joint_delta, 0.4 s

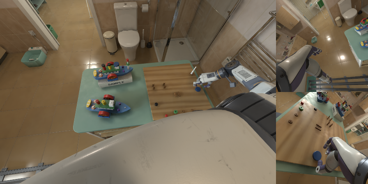R joints -14 65 2 56 114 -74 -108, 324 -617 42, 0 -1 -100, 49 87 -1, 30, tips 16 16 107, 16 78 107, 6 44 74, -10 40 66, -22 39 59. L joints -49 78 99 113 95 -103 11, 338 506 532, 0 0 -100, -100 0 0, 96, tips 15 12 123, 21 -106 124, 4 -106 125, -13 -107 122, -28 -104 102. Torso joints 872. Base. Head -23 60. Camera 111 -26 706, 46 -19 -87, -39 -92 0

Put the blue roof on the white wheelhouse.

R544477473459481493481499t500500500i500500500m500500500r500500499l500500500 B500500500 E501500
